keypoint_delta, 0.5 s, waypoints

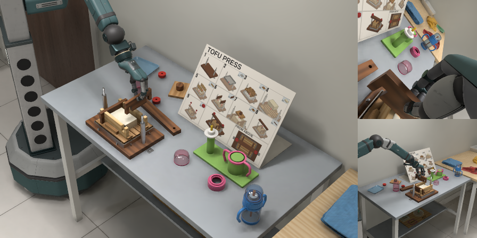R -139 1177 1520, -3 98 -20, 71 -12 -69, 7, tips 15 36 124, 21 57 125, 4 59 124. Base. Camera 2137, 1 65 76, 100 -1 0

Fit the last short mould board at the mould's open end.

R487509440501499497489501505t501514495i500492497m500495499 B500500500
